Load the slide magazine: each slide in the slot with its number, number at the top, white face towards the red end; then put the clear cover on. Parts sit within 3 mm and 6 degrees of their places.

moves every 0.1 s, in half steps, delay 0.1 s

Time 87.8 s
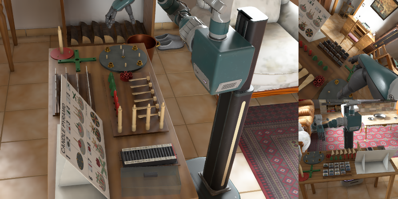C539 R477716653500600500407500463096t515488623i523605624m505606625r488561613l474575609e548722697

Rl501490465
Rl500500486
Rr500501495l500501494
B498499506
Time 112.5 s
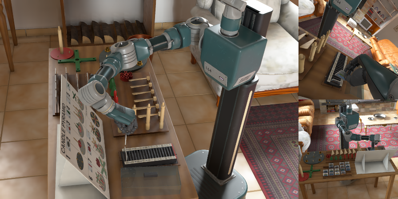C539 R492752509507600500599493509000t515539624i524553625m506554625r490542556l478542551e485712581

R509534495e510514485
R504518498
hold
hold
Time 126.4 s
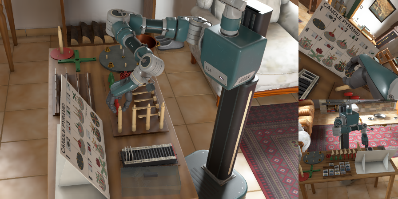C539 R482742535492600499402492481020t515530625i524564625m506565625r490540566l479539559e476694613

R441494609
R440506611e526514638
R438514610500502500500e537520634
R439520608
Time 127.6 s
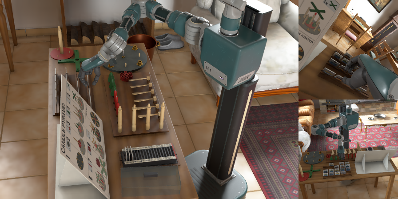C539 R446762596494600499402494484020t515530625i524564625m506565625r490541566l479539559e500703679

R497534510
R500516503
R503504500
hold
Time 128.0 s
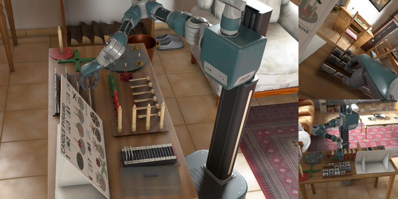C539 R445769598494600499402493484020t515530625i524564625m506565625r490541566l479539559e501704680

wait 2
R503508500t500507500i500496501m500495500
R503518500500502500500
R503522500t500507500i500495500m500495500
R501518498t500506500i500493500m500495500
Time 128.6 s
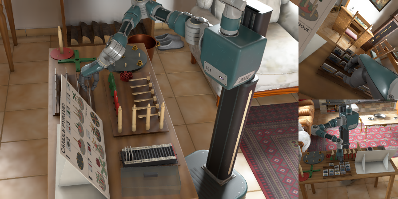C539 R445771598494600499401494484012t515534625i524562626m506561625r490541566l479539559e501705679

R501512498t500506500i500493500m500495500
R503506500t500506500i500493500m500495500
R503502500t500503499i500494499m500494499
R503500500t501506498i499497499m500498499
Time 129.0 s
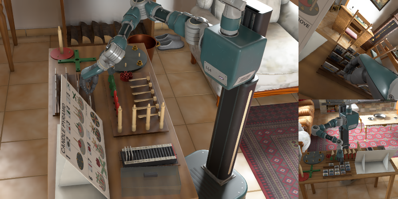C539 R445774598494600499401493485001t515540625i524555626m506556626r490541566l479539559e500705679

R503494500t501511496i498496498m500498498r500500497l500501498
R503484500t501512496m500498498l501500497
R503460500t501512496i499495498m500496498r500500497l501501497
R503436497500498500500t502511497i499494498m500495498r500500497l501501498
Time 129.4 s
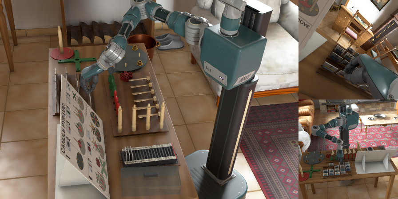C539 R445773598494600499401494485000t514541625i524554626m506556625r490541563l479539557e500705679

R503410490500494500500l501501498
R505392478500486500500m499495498r500500497l500500498
R505392450500462500500
R508408421501438498500r499500497l500500498
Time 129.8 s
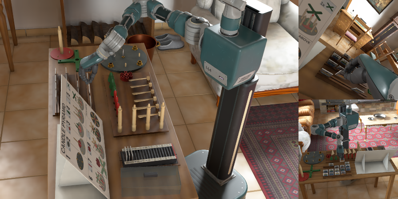C539 R445756596494600499402493480000t515541625i524554626m507556626r491541560l479540555e502703680

R512432404501426498500
R517454400500422500500
R521470403499420502500r500501498l500501498
R524480405499418502500
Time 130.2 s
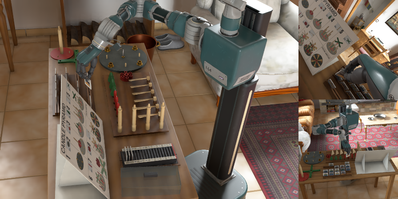C539 R447741578496600497423495436000t515541625i524554626m506556626r490540558l479540553e496701674

R530488408500418500500
R535494410500418500500r500502499l500501500
R539500413499420502500
R542504415499420502500
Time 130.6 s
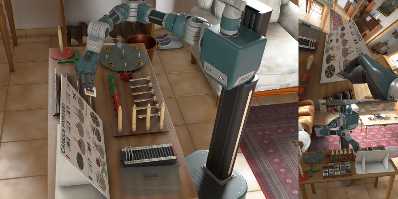C539 R453738559498600495472495404000t515541625i524554626m506556626r490542556l478541551e487702661

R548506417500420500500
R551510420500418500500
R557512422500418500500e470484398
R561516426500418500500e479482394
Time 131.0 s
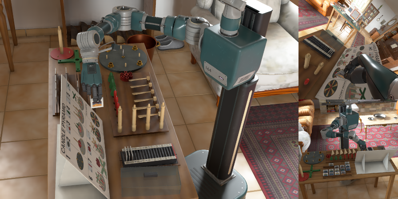C539 R462739542501600494529494404000t515541625i524554626m506556626r490543556l478542551e479705642

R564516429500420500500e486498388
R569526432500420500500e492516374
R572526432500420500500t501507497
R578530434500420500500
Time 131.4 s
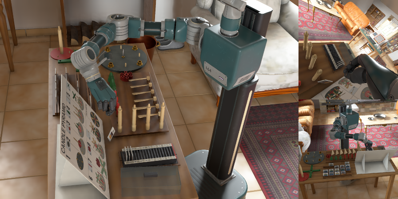C539 R475743527505600496577494436000t515545624i524552626m506553625r490543556l478542551e476703619

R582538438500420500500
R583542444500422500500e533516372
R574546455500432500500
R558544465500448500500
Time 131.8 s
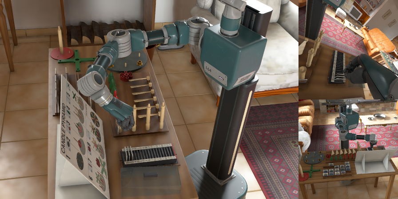C539 R491751514507600499599493489000t515545624i524552626m506553625r490543556l478542551e480707592

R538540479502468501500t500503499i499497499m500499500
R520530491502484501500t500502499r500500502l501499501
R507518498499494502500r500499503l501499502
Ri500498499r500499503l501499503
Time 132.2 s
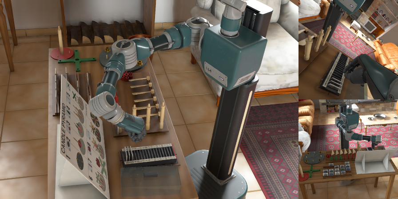C539 R500759509507600501599493516000t515544624i523552625m506553625r490543556l478542551e485711580

R503500500r500499502
Rt501504499
Rr500500501
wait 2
Rt500502499i499501500m500499499
Rt500490502i501513503m500494493
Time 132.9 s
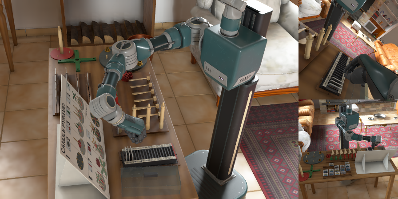C539 R500760509507600500598493516000t515544624i524552625m506553625r490542560l479541554e485711580

Rt499474504i499529504m499486475r500500502l500499501
Rt498461502i494542500m500490461r500498503l500500502
Rt501458498i494535497m501498462r500499505l500500503
Rt501469496i495524495m501502479r500498503l500500503
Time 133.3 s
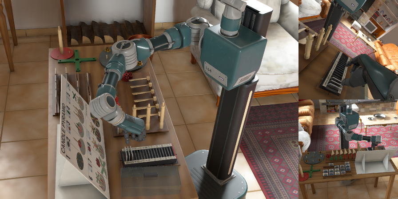C539 R500760509507600500598493516036t514513628i521589628m505540591r490540562l479540556e485711580

Rt501482496i496511496r500500502
Rm500501496r500500501
Rl500499501
R503496500t500507501i499498500
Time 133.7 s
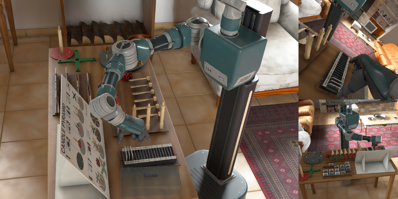C539 R500760509507600500598493516069t515489623i516602625m506543576r490540565l478540558e485711580

R502486504500502500500t500513501i499493500
R498470509502506501500t500515501i500490500
R490456518504516501500t500510500i500492499
R482446524507528501500i500498499e481468536
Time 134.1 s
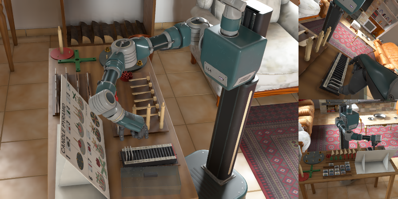C539 R499756510506600501599494513050t515503624i515591626m506543574r490540566l478539559e485710582

R477450531512540502500t500503500i500499500
R473458532513546503500t500507500i500494500m500500498r500500499l501500499
R472468531513550500500t500501500i500497500m500501500r500500501l501500501
R472476531513550497500t500499500
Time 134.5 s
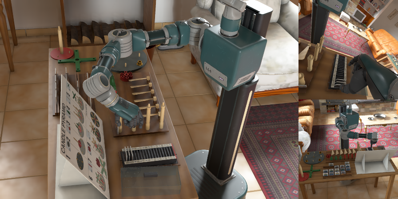C539 R493747517506600507599495484041t515509624i515587625m506543573r490540565l479539559e480705591

R470482533513550497500t500497500m500500501l500500501
R470486533513550497500e486488558
R470492533514550496500
R472496534512550495500
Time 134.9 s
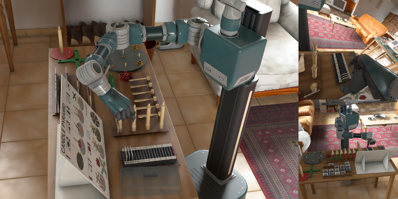C539 R487743524512598513586497449044t515506624i515587625m506544574r490540567l479539560e477703604

R472502534511550493500
R471504535511550493500
R469510537510550490500e497500563
R470518540509550489500
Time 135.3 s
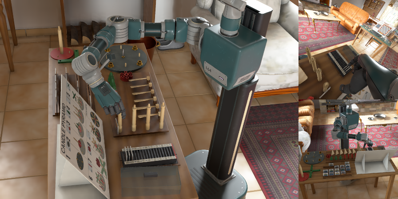C539 R481744531522596516562499422044t515506624i515587625m506543574r490540567l479539560e476703616

R470530545509550489500
R472546550508546491500
R480564549505532494500
R493576543503518497500
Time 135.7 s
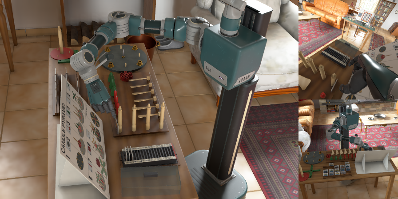C539 R474751540534593512532500405044t515506624i515587625m506543574r490540567l479539560e477704631

R504572529e507524529
R510558516
R511538506
R510524503
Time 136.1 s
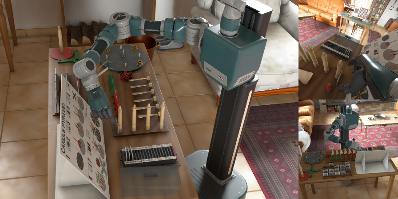C539 R475765546536593511528500404044t515506624i515587625m506543574r490540567l479539560e478710638

R506510502
hold
hold
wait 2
R508512499i500499500
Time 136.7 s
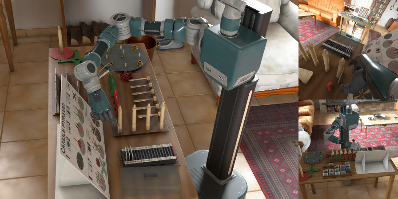C539 R476767546536593511528500404044t515506624i515587625m506543574r490540567l479539560e478711639

R516524500t500505500i500494500m500500499r500500499l500500499
R519534502500498500500t500502500i500498500m501500500l500500499
R516532503t500504500i500496500m500500499
R513528503t500499500i500502500m500500501l500500501
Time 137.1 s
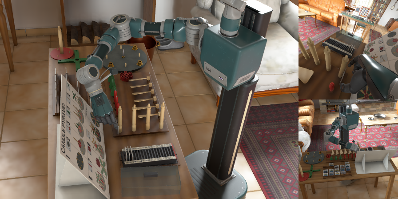C539 R478772546536593511528500404040t515509624i515584625m507543574r490540566l479539559e479713639

R510518500
R507510501t500499500
R506506499
hold
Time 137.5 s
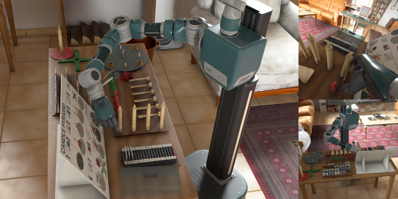C539 R479776547536593511528500404041t515509624i515585625m506543575r490540566l479539560e479715639

R503500500
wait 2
Rt500505500i500495500
R504500501
Ri500495500
Rt500503500i500495500
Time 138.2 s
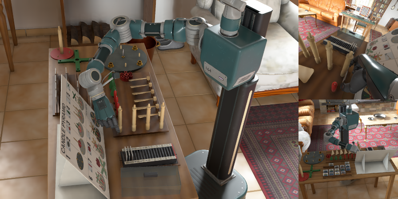C539 R480776547536593511528500404035t515512624i515581625m506543575r490540566l479539560e479715639

R503498500t500503500i500495500
Rt500503500i500495500
Rt500501500i500499500
Rt500505500i500496500m500500498r500501499l500500498
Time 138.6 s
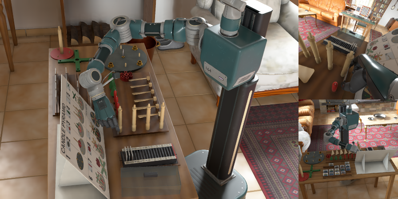C539 R480776547536593511528500404031t515514624i515577625m506543575r490540566l479539560e479715639

Rt501507499i501494499m500500497r500500497l501500497
Rt501508499i501492499m500500497
Ri501492499m500500497r500500497l501500497
Rt500508499m500500497r500500497
Rm500500497l500500498
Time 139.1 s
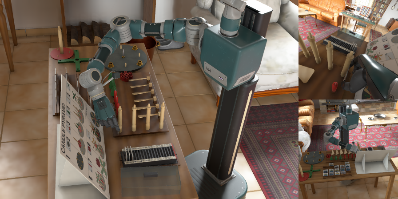C539 R480776547536593511528500404030t515515624i515576625m506544571r491540563l479539557e479715639

Rm500500497r499500497l500500498
hold
Rm500500497r500501498l500501498
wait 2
R501494498m500501499r499501499l500501499
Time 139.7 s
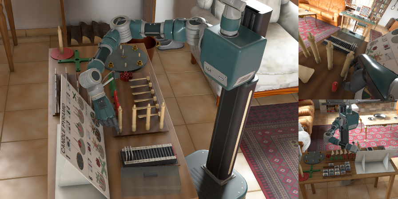C539 R480776547536593511528500404029t515516624i515576625m506544566r490541558l479540553e479715639

R498486499
R494476498
R491470495e498484499
R488464495e497480495
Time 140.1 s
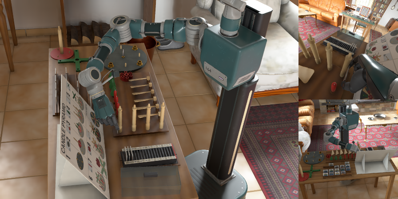C539 R479774546536593511528500404030t515516624i515576625m506545565r490541557l478541552e479714639

R487458494
R488460495
R491464495
R494474498
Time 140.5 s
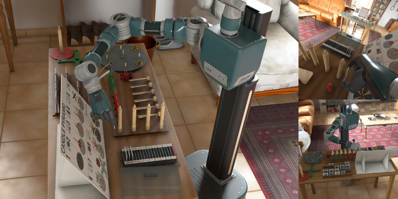C539 R476766546536593511528500404030t515516624i515576625m506545565r490541557l478541552e478711638

R497484497
R498492499
R501496498
hold
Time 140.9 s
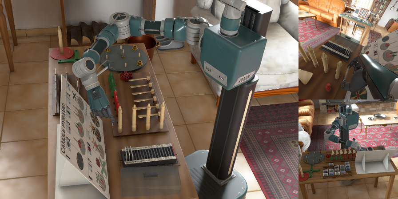C539 R474763545536593511528500404030t515516624i515576625m506545565r490541557l478541552e478709638

hold
R503496500
R503484500e500484500
R503468500e500470500
R503452500e500460500
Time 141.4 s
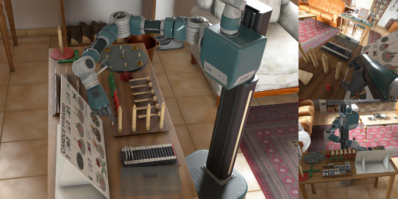C539 R474760545536593511528500404030t515516624i515576625m506545565r490541557l478541552e478708638

R503452500e500460500
R503460500e500464500
R503466500e500470497
R503460500e500464497
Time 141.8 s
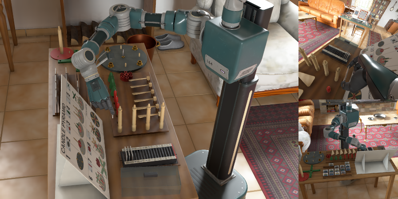C539 R474751545536593511528500404030t515516624i515576625m506545565r490541557l478541552e478700638

R503454500e500456500
R503460500e500460500
R503464500e501464498
R503462500e500464497
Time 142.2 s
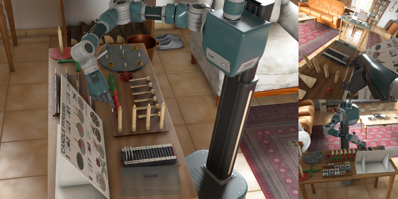C539 R474743545536593511528500404030t515516624i515576625m506545565r490541557l478541552e478692638

R503466500e501462498
R503480500e500474497
Rt501507499i500492499r500501500
hold
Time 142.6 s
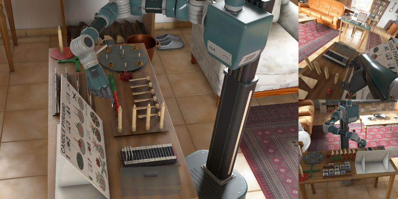C539 R474737545536593511529500404030t515516624i515576625m506545565r490541557l478541552e478684638

hold
hold
R505496497
R513496487499498502500
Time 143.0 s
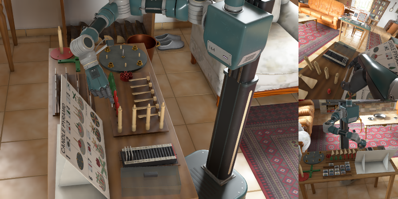C539 R474738545536593511528500404030t515515624i515576625m506545565r490542557l478541552e478684638

R524496474499494504500
R540496458495486512500
R553494448492474519500
R561494442488462527500e492492450
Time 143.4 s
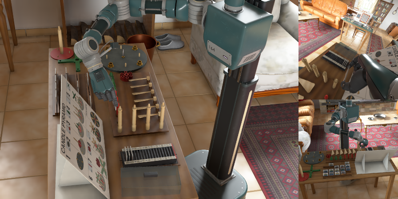C539 R480737539530595511535500406030t515515624i515576625m506545565r490542557l478541552e477684634

R562498440486456530500e493492445
R561500444482452532500e495496449
R559504450479452529500e499506457
R555504455474452528500e501512462
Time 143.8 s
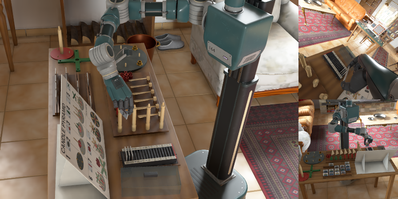C539 R491737527506600505563500423030t515515624i515576625m506545565r490542557l478541552e476683623

R553506458472452524500e501512467
R550512461471452523500
R547510461469450521500
R547512461468450517500
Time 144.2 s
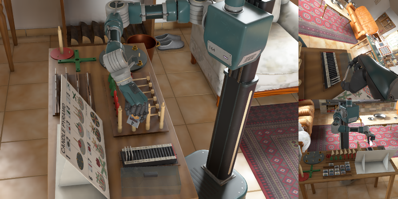C539 R501739518490598484586500449030t515515624i515576625m506545565r490542557l478541552e476685616

R547516461466452513500
R546518463465452510500
R543520463465452508500e511542478
R545524462465452505500t499508499i501492499e513546475
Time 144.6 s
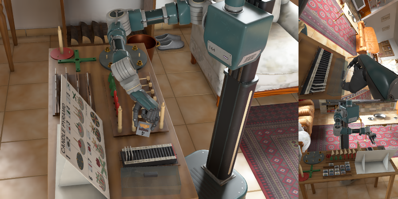C539 R510742509492590457598500482030t515515624i515576625m506545565r490542557l478541552e477693611

R546528460465452502500
R546534457463450498500
R547540456463450495500
R551554454467454493500
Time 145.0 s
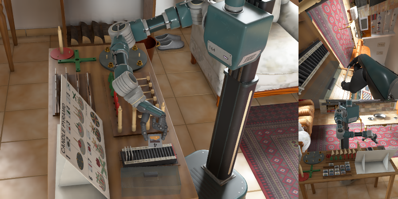C539 R520748499511576436599499517030t514516624i515576625m506545565r490542557l478541552e481704605

R554562451469460493500
R546560457481472495500e541546443
R535552470490486497500e532528459
R520538483
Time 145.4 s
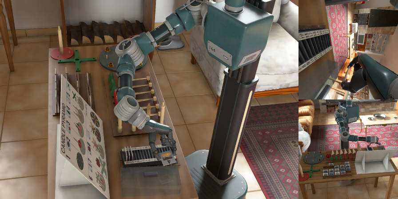C539 R530759490532562429591500541030t514516624i515576625m506545565r490542557l478541552e490717593

R512528492499500502500
R507514495
hold
hold
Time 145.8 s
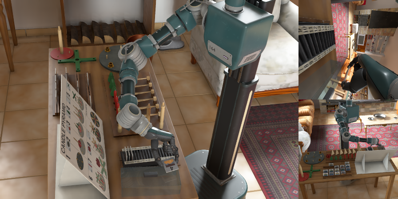C539 R532764488532561428591500541030t514516624i515576625m506545565r490542557l478541552e493720590

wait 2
R502508501
R502518501
R503526500t501507500
R503524500
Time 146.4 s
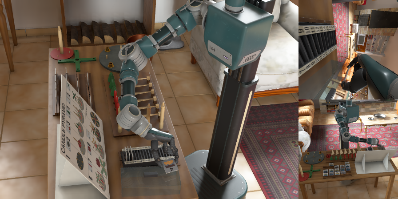C539 R532766488532561428591500541030t514516624i515576625m506545565r490542557l478541552e494721590

R503518500
R503512500
hold
hold
